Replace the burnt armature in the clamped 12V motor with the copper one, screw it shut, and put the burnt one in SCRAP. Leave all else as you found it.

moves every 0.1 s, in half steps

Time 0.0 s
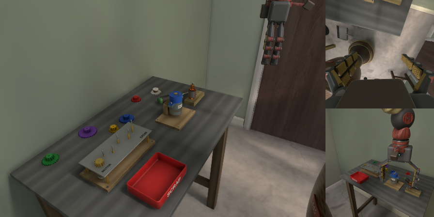C534 R583579437500600500530500595132e609442361

R501496498500500500460
R494500501501506498460
R482504503503514497460
R457512511507530495500
R431518521511548493500
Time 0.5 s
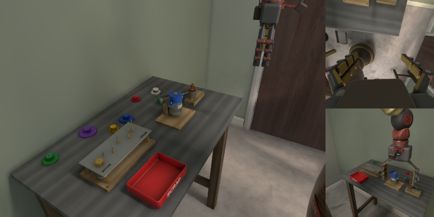C534 R579580438502600502539497592130e606444362

R406526529515564491460
R394532535519572490460
R390534536522578492460
R387534537525580495460
R384534537529582496460
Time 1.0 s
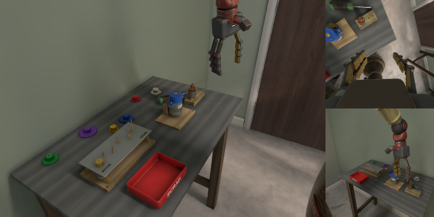C534 R550590448516598513588479543084e588454371

R380536539533582498460
R377536539536582501500
R376536541537582502500
R376538541540582505500
R379538540543580507500
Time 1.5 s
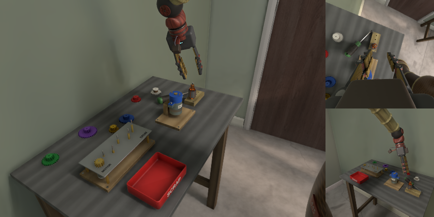C534 R518600459531592525592477468048e563476379

R383538539545576508500
R393538536544570510500
R405544533542562511500
R430554528538552510500
R455564523531540510500
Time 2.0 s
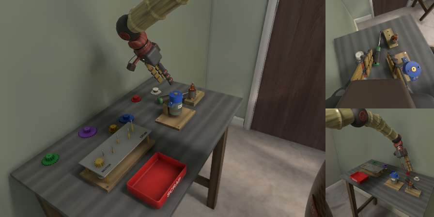C534 R494612467542584535561502421048e542507383

R483570517522528508500
R503564513516516506500
R512548507510508503500
R510528503506504502500
R504508501
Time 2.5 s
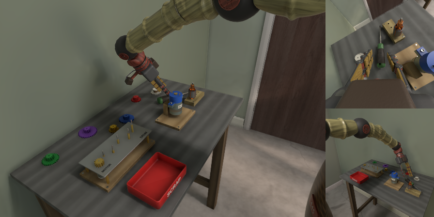C534 R494625470544581538551513415048e539523385

hold
hold
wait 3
R505492497
R507492495
hold
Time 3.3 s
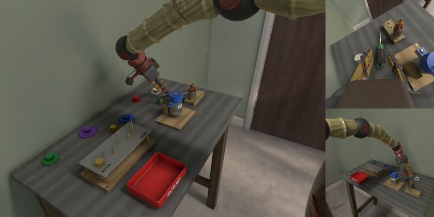C534 R494625470544581538551513415048e539522385

hold
hold
R501502498500502500500
R501510498
R504524501
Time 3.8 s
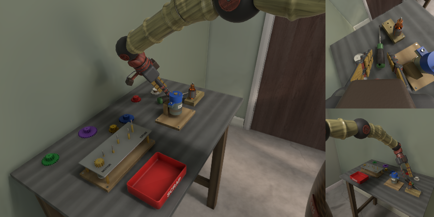C534 R494627470544581538550512414048e539524385

R505532504
R507532504
R507528501
R506516499
R504508498
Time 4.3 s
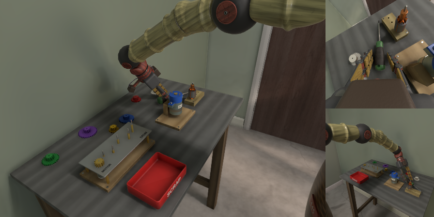C534 R495635471545581538550512414048e538530386

hold
R503496497
R503496497499500502460
R503496497499500502460
R503496497502500501460
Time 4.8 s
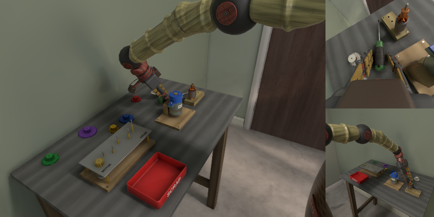C534 R495635472544582537550512414048e539530387

hold
hold
R503494497500500500460
R503494497500500500463
hold
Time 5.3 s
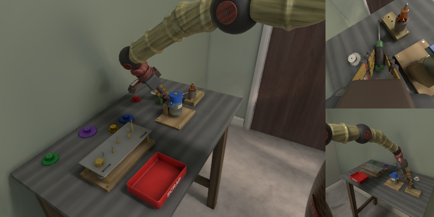C534 R495635471544582538550513414033e539530386

hold
hold
hold
hold
R503482497499500502500
R503466497
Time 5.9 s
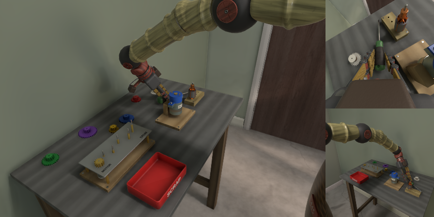C534 R495634471543582537550513414032e539529386

R505434497496498505500
R508408494495498506500
R508380494494496511500
R509370492491496511500
R509368495491494511500
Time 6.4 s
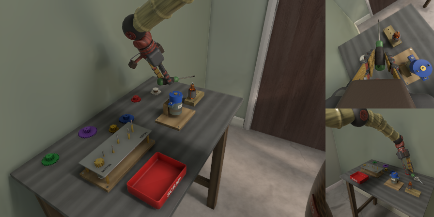C534 R497609470536587535552512416032e544506385

R507376495490494512500
R499390492486492517500
R496404489482490522500
R495420488478488526500
R493432489476486529500
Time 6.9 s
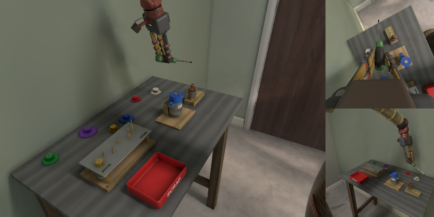C534 R496585468516596525558511419032e556485382

R492440491473486530500
R494446492473486530500
R496450489473486530500
R501452483472484528500
R507454475472484528500
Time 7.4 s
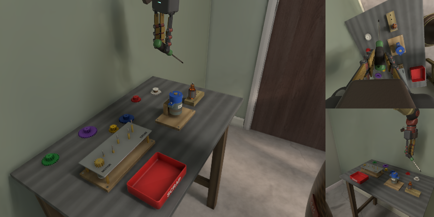C534 R495573466490599502565508425032e566476386

R511462470470484527500
R513466469470486527500
R511470470468486526500
R516474471468484526500
R523480472467484525500
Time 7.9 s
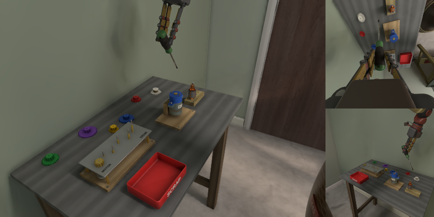C534 R498566459469592475573506432032e575474391

R533482470467484525500
R539486468465484523500
R544492469467484522500
R544500469467486522500
R538510472468486520500
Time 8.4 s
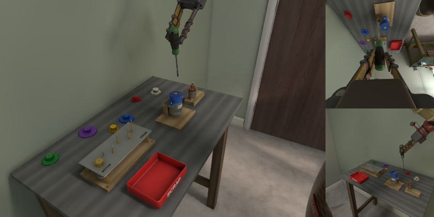C534 R507564452458574447580504441032e582479399

R533520478472488516500
R524532486478490511500
R515540491486494507500
R508542494492496504500
R504534495
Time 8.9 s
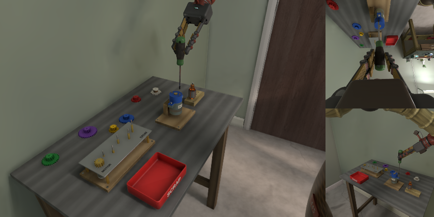C534 R511573450457562434584501446032e583490406

R503520497
R503510497
hold
hold
hold
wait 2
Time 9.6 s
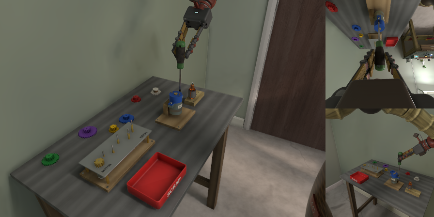C534 R512576450457562435584501446032e583492407

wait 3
R501496496
R501498496501500498500
R501500496
R500502497
R500504497
R503504497
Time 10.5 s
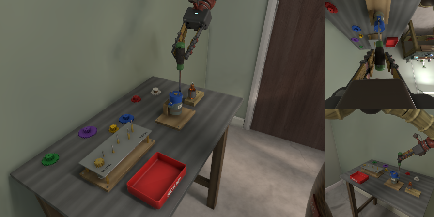C534 R511577450457563435584501446032e582492407

R503502497
R503502497
R500500497505498497500
R500498497511496493500
R500496497520492488500
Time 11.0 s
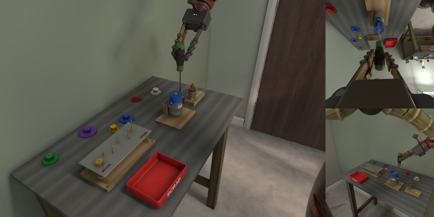C534 R511578450459564435585500447033e581493407

R500496497528490484500
R498494496535486482500
R499494494538484482500
R499494494540484483500
R500496497541484485500
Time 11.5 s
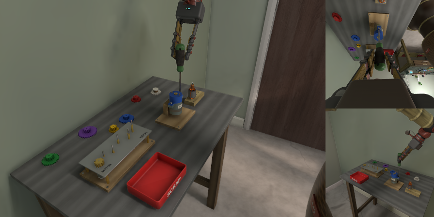C534 R510577449477584451590500457033e577482398

R500496497541484485500
R499496494541484485500
R498496493541486487500
R499498492540486489500
R499498492536486491500
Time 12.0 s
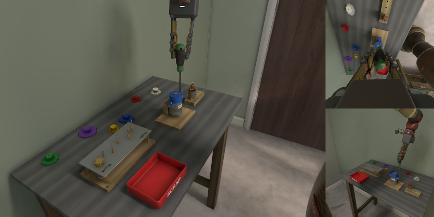C534 R510577448493598481595501469033e574470384

R501498493532486490500
R502500494525490492500
R504500495521494494500
R504500498514496496500
hold
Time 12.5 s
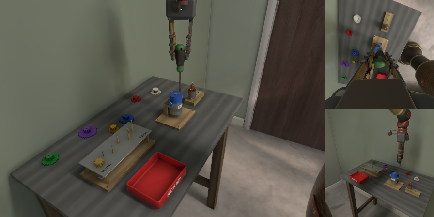C534 R510577447498600500597501477033e574464375

R503500500505498497500
R504500498504500498500
hold
hold
hold
